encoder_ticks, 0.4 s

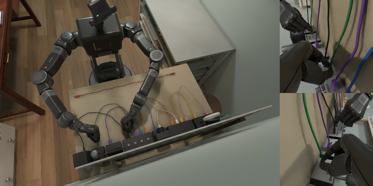R joints 102 39 -89 62 127 -37 -107, 770 -192 39, 76 7 -64, -6 100 4, 0, tips 16 38 125, 16 58 127, 7 45 63, -11 43 55, -22 42 51. L joints 108 19 -100 62 106 -27 -78, 771 13 36, 78 -2 -62, 8 99 6, 0, tips 16 -36 124, 17 -56 126, 7 -45 62, -10 -43 56, -22 -42 51. Torso joints 130. Base. Camera 954 -30 997, -39 18 -90, 30 95 6
3210,2488,1032,2757,3498,1629,830,0,16,38,125,16,58,127,7,45,63,-11,43,55,-22,42,51,3274,2260,915,2749,3250,1746,1160,0,16,-36,124,17,-56,126,7,-45,62,-10,-43,56,-22,-42,51,130,0,0,2048

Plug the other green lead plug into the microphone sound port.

3205,2468,1046,2713,3506,1606,812,0,18,49,121,18,46,123,7,45,63,-11,43,55,-22,42,51,3255,2256,940,2725,3265,1747,1130,1,17,-46,121,17,-47,123,7,-45,63,-10,-43,56,-22,-42,51,130,0,0,2048
